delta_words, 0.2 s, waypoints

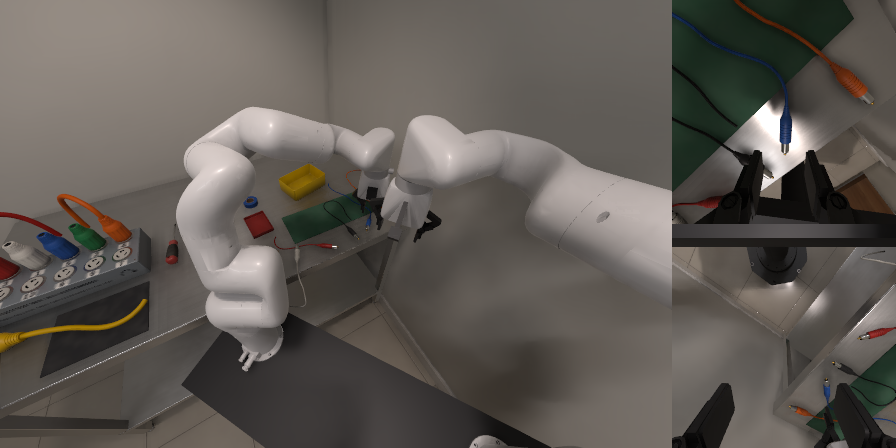R 163 445 386, 0 100 0, -90 0 43, 89. L 125 561 594, 0 100 0, 97 0 -25, 41. Camera 652, 0 74 67, 100 0 0

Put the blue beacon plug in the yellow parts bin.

R right 0 L right 5 down 1 near 1 cw 2
